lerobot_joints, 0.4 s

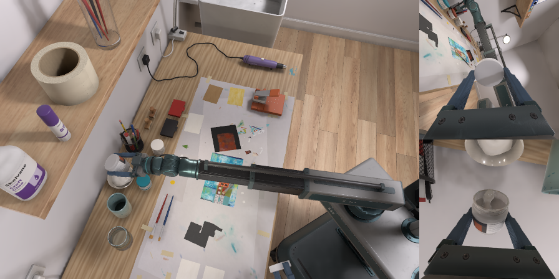R joints 38 165 165 0 -15 0, 807 -764 154, 76 -60 -26, 62 79 1, 66. L joints -9 59 43 90 -96 165, 486 -140 216, -26 -97 0, -25 7 97, 65. Torso joints 487. Camera 741 -158 1252, -25 -41 -88, -87 50 1
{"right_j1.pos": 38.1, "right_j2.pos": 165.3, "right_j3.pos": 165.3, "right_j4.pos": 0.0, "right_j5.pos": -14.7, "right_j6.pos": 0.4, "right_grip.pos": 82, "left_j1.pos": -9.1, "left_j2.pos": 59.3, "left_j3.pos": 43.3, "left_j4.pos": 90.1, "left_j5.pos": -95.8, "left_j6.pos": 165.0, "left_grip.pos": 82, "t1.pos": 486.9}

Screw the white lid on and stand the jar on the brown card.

{"right_j1.pos": 38.3, "right_j2.pos": 167.2, "right_j3.pos": 167.2, "right_j4.pos": 1.2, "right_j5.pos": -12.5, "right_j6.pos": -0.6, "right_grip.pos": 70, "left_j1.pos": -9.1, "left_j2.pos": 59.3, "left_j3.pos": 43.4, "left_j4.pos": 90.1, "left_j5.pos": -95.8, "left_j6.pos": 165.0, "left_grip.pos": 69, "t1.pos": 487.0}
